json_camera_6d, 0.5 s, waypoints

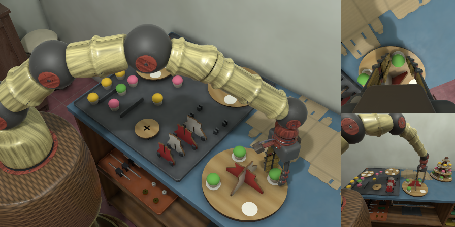R 330 186 1220, 6 67 74, 34 68 -65, 51. Base. Camera 1899, -7 -67 -74
{"arm": {"position": [0.330, 0.186, 1.220], "rotation": [0.940, -0.289, 0.181, 0.335, 0.681, -0.651], "gripper": 0.051}, "base": [0.000, 0.000, 0.000]}

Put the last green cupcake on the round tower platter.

{"arm": {"position": [0.319, 0.132, 1.169], "rotation": [0.928, -0.312, 0.206, 0.368, 0.671, -0.643], "gripper": 0.051}, "base": [0.000, 0.000, 0.000]}
